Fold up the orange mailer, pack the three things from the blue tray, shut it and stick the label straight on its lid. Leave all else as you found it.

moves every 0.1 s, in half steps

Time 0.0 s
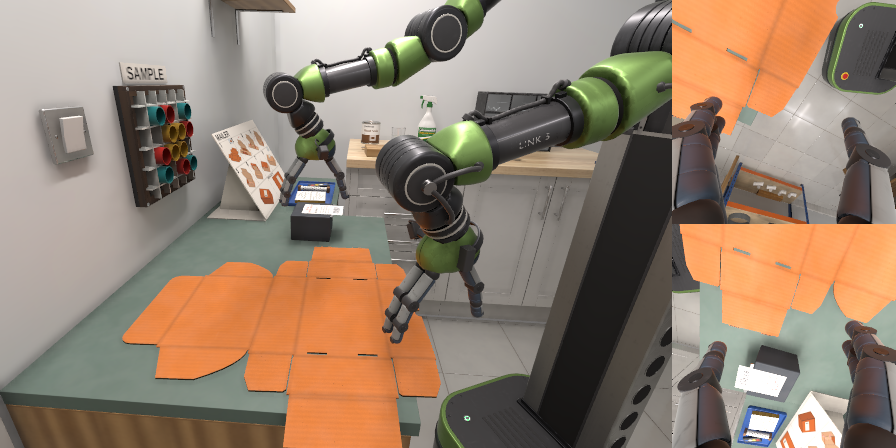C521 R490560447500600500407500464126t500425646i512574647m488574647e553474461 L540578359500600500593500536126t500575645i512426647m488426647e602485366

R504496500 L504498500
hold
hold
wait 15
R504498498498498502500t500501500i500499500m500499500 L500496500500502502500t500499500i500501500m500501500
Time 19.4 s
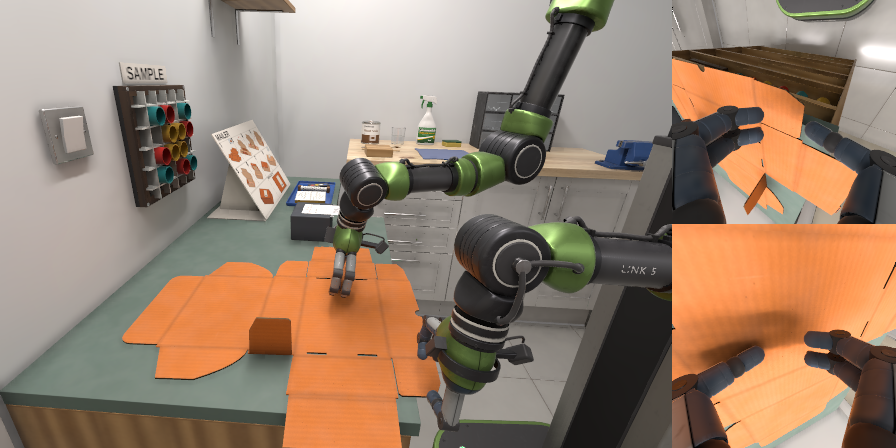C521 R504599405483590460507460409038t500472628i512528630m488528630e595533441 L537596349488586550493550414040t500529630i512472630m488472630e631535339

hold
Rt500480507 L498502502
hold
hold
hold
L496502502
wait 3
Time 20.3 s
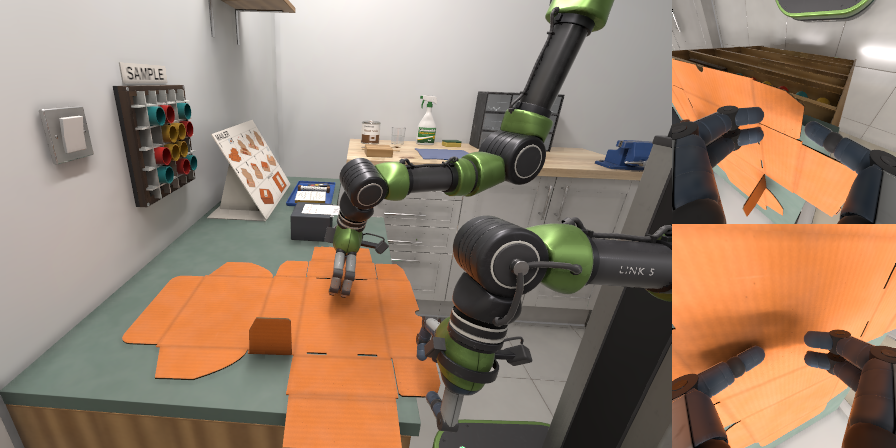C521 R504599405483590460507460409038t500472628i512528630m488528630e595533441 L537596349488586550493549413040t500529630i512472630m488472630e631536339

L498512504
L498520506
L498524506
L496520506
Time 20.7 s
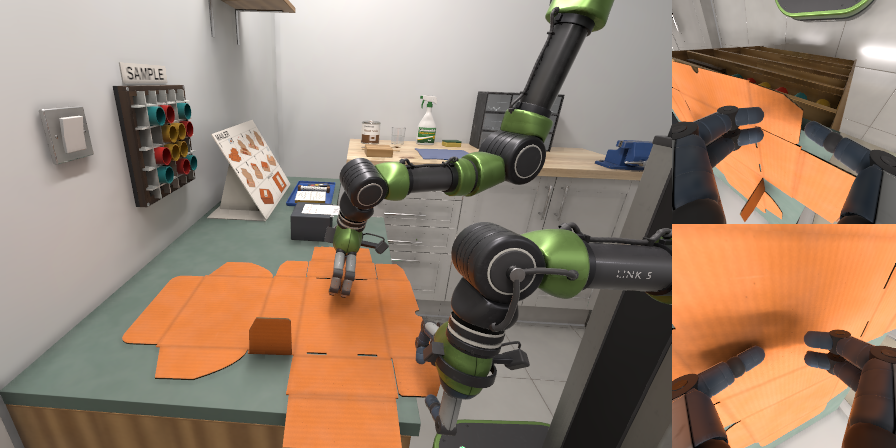C521 R504599405483590460507460409038t500472628i512528630m488528630e595533441 L537599349488586550493549413040t500529630i512472630m488472630e631536339

L499512508
L499506510
L499502516
L497502520
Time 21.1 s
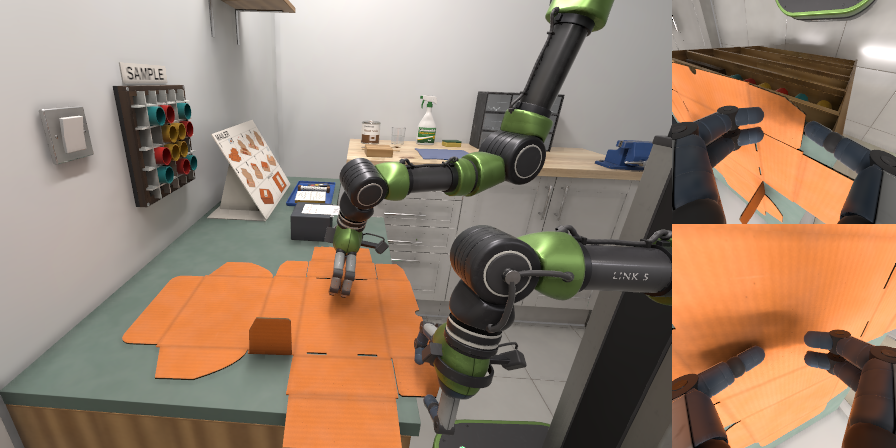C521 R504599405483590460507460409038t500472628i512528630m488528630e595533441 L537600351488586550493549413040t500529630i512472630m488472630e631536339

L497502520
hold
L499500512
L499502510t500498499
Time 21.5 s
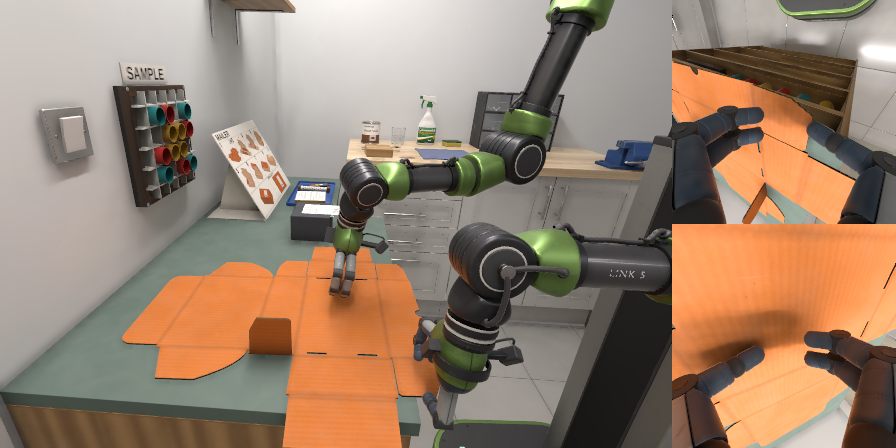C521 R504599405483590460507460408038t500472628i512528630m488528630e595533441 L537600352488586550493549413042t500532630i512472630m488472630e631536338

Lt500497499
hold
Lt500495500
hold
L498500506t500495500
L498494506t500494500
L498486506
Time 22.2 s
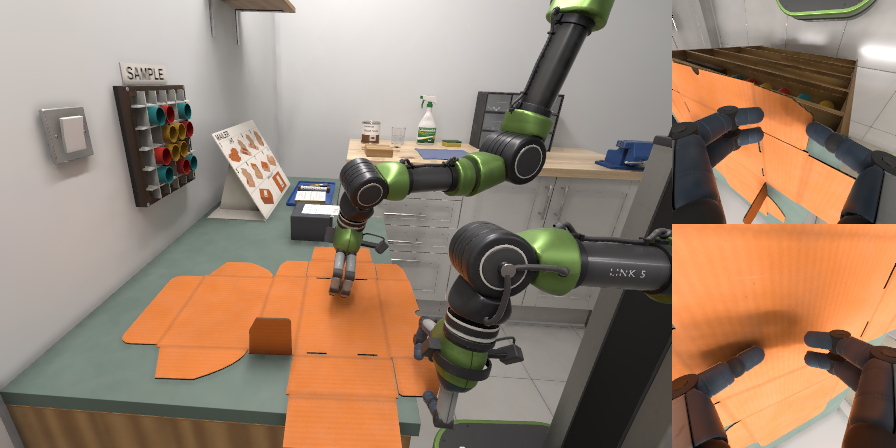C521 R504599405483590460507460408038t500472628i512528630m488528630e595533441 L537599352488586549493549413041t500531630i512472630m488472630e631536338

L498480506
L499474508
L499470512t500494499
L497466516
